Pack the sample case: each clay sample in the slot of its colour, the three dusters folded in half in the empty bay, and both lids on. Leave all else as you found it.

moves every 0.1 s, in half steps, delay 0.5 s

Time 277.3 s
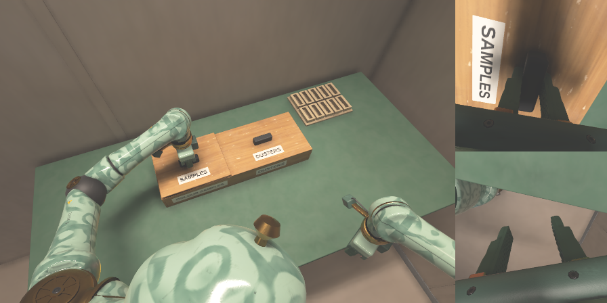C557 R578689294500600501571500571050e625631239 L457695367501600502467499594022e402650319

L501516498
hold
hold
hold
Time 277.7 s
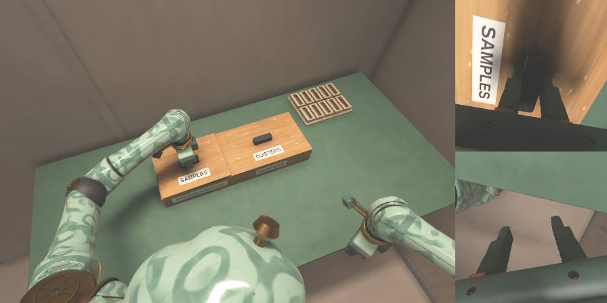C557 R578689294500600501571499571050e625631239 L457696367502600502467499594022e402650318

L501512498
L501508498
L501504498
L501500498
L500498497
hold
L498500499
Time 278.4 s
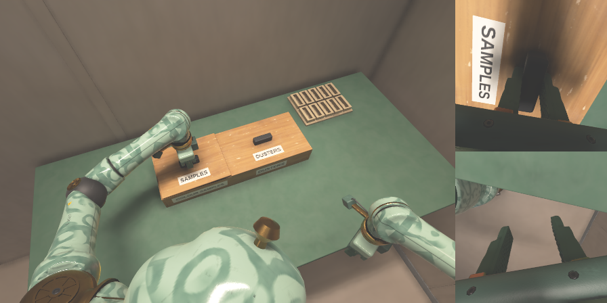C557 R578689294500600501571499571050e625631239 L457696367502600502467499594022e403650318

L497502498
L497504498
L498508499
L500508500
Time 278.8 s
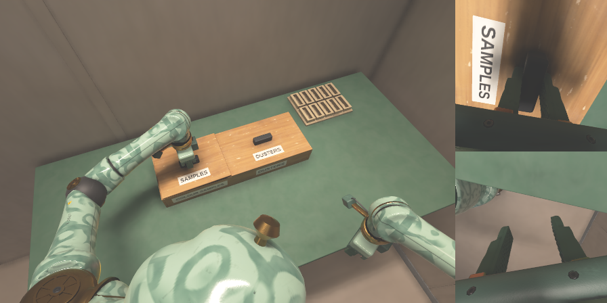C557 R578689294500600501571500571050e625631239 L457696367502600502467499594022e402650318

L500508500501500498500
hold
hold
L500512500
L500516500
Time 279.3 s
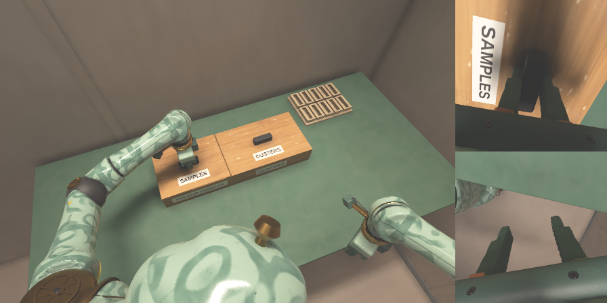C557 R578689294500600501571499571050e625631239 L457697367501600501467499594022e403650318

L498520499
L498522499
hold
L498522499
hold
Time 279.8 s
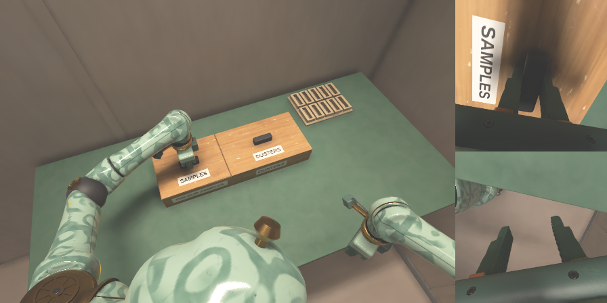C557 R578689294500600501571499571050e625631239 L457697367501600501467499595022e403650318

hold
L498514499
L498508499
L498502499
L498498499500500500538
hold
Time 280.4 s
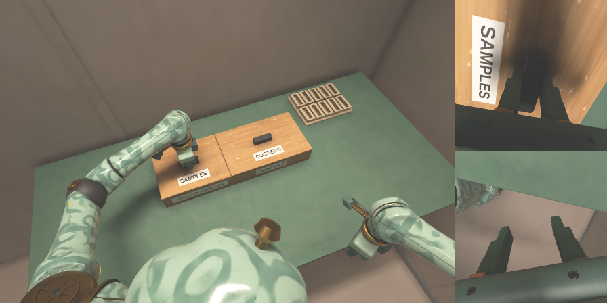C557 R578689293500600501571499571050e625631239 L457697367502600502467499594022e403651318

L500498500
hold
hold
hold
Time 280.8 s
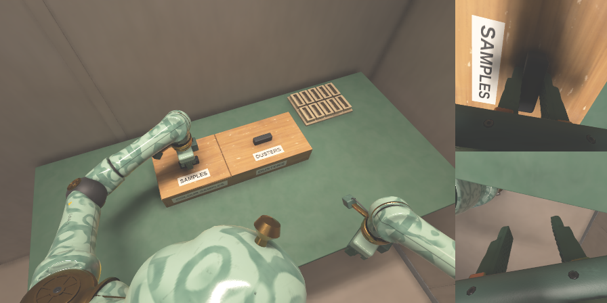C557 R578689294500600501571500571050e625631239 L457697367502600501467499594027e402651318

L500488500
L500476500
L498462499
L498448499
L498434496
L496426489500500500540
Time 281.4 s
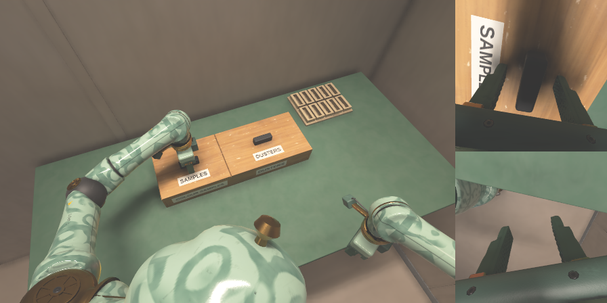C557 R578689294500600501571499571050e625631239 L457697367502600501467499594060e402651318

L484434471499500502540
L474450451499498502540
L466470435500490500514
L462486427498480499500
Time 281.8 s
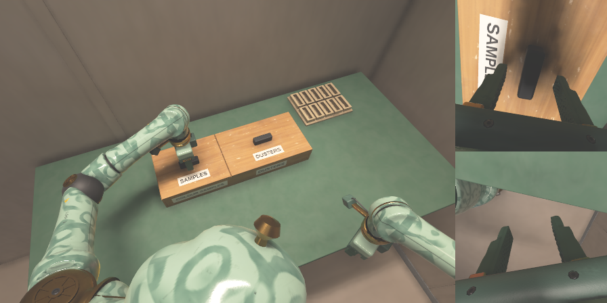C557 R578689294500600501571500571050e625631239 L457689367502600502467499594060e401646320

L460494423497474500500
L459494425497470500500
L460494423498468499500
L460494423497466500500
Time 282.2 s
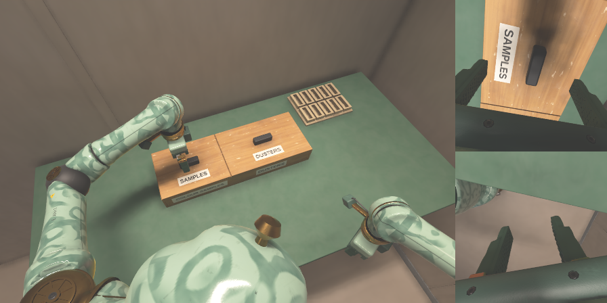C557 R578689294500600501571500571050e625631239 L454676361501600502467498594105e395638320

L460494423497466500500
L460494423499468502500
L460494423499468502500
L460494423497466500500
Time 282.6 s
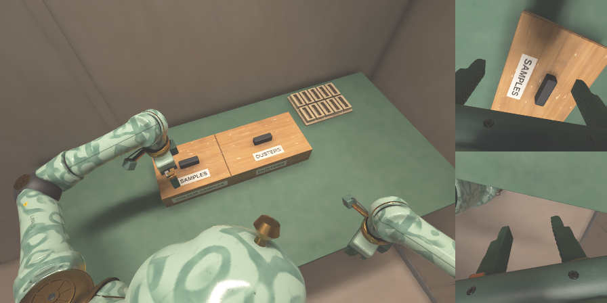C557 R578689294500600501571500571050e625631239 L446674346501600503451498587110e382634313

L459494425498466499500
L469496445498476499500
L485498474497488500500
hold
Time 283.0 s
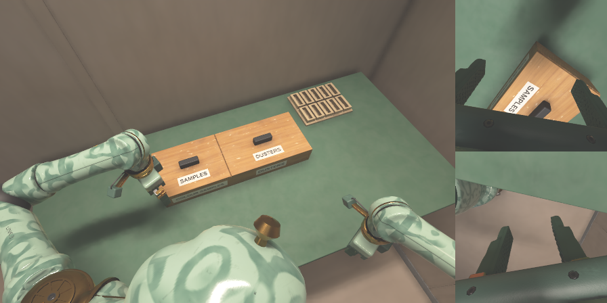C557 R578689294500600501571500571050e625631239 L438672330501600503432498573110e370629303

hold
hold
hold
hold
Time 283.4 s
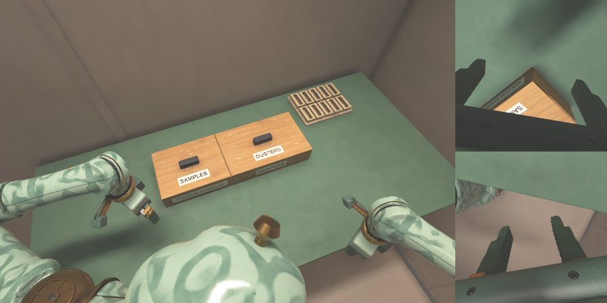C557 R578689294500600501571500571050e625631239 L430671316501600503418499557110e361624291

R500500500500500500540
R500500500500500500540
R500500500500500500540
R500498500500500500520
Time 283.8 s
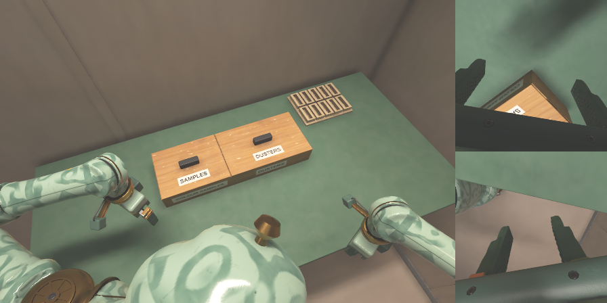C557 R578689294500600501571500571050e625631239 L430671315500600502417499555110e361624291

hold
hold
R500500497
hold
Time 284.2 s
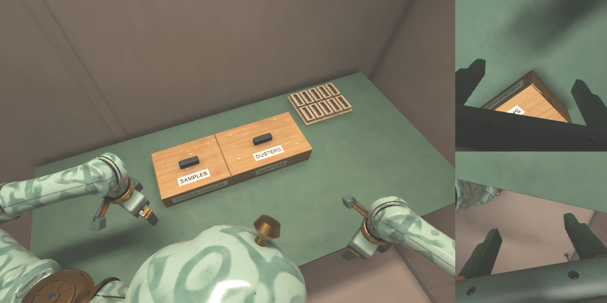C557 R578689294500600501571500571090e625631239 L430671315500600502417499555110e361624291

hold
R500500500
hold
hold
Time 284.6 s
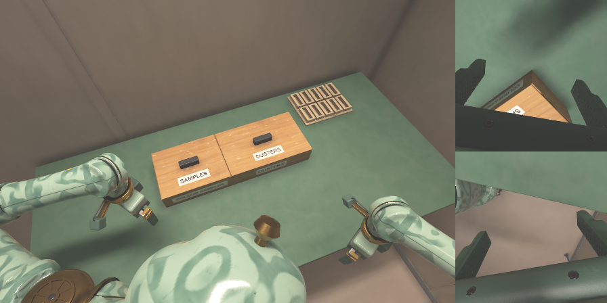C557 R578689294500600501571500571110e625631239 L430671315500600502417499555110e361624291

hold
R498500499
hold
hold
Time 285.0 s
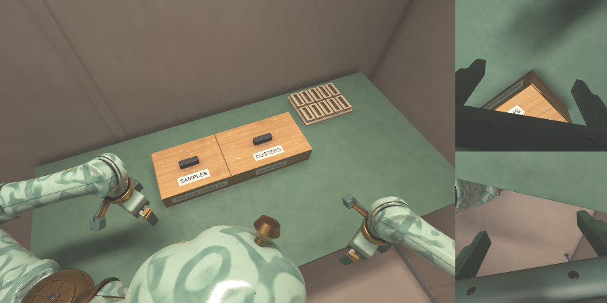C557 R578689294500600501571500571110e625631239 L430671315500600502417499555110e361624291

hold
hold
hold
hold
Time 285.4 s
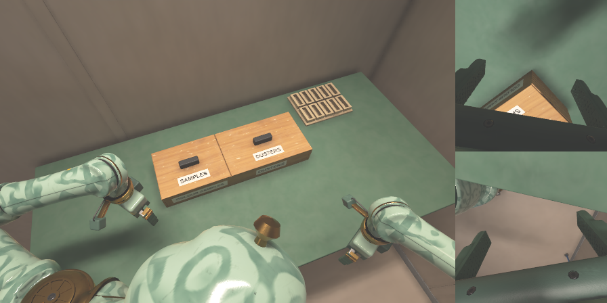C557 R578689294500600501571500571110e625631239 L430671315500600502417499555110e361624291

done
